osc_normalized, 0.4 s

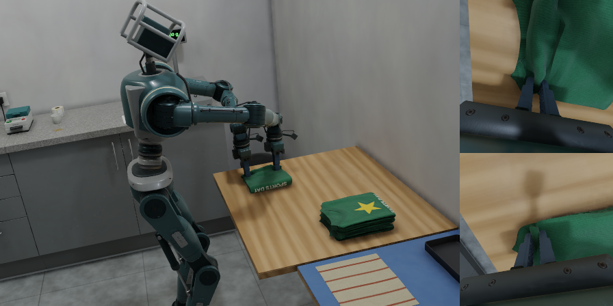R 482 -26 23, -5 -9 -100, 1 -100 9, 12. L 351 -32 24, 5 -8 -100, -1 -100 8, 12. Base. Camera -45 -1960 970, 16 91 -39, 97 -22 -11

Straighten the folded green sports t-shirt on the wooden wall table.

[0.000, -0.006, -0.013, 0.000, 0.000, 0.000, 0.79, 0.000, 0.000, 0.000, 0.000, 0.000, 0.000, 0.78, 0.000, 0.000, 0.000]
